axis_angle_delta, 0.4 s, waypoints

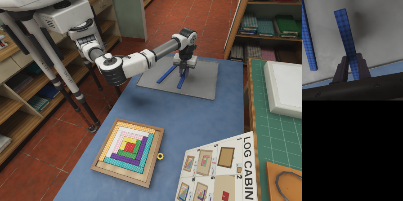R 725 187 74, 1 0 -100, 99 15 1, 20. Base. Camera 958 -429 638, -40 50 -77, 84 54 -9

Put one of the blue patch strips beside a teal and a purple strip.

position: 2.3 -16.3 1.6; rotation: -0.18 0.21 0.96 2.5; gripper: 0.0
